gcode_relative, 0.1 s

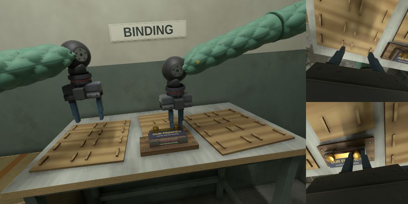R 642 -103 73, 0 0 -100, -20 -98 0, 23. L 724 195 141, 0 0 -100, -25 -97 0, 70. Camera 201 147 331, 89 -33 -30, -37 -93 -7

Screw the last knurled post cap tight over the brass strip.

T1 G91 G1 X-0.6 Y0.5 Z-0.2 A-0.3 B-0.4 C-11.6 S14.1
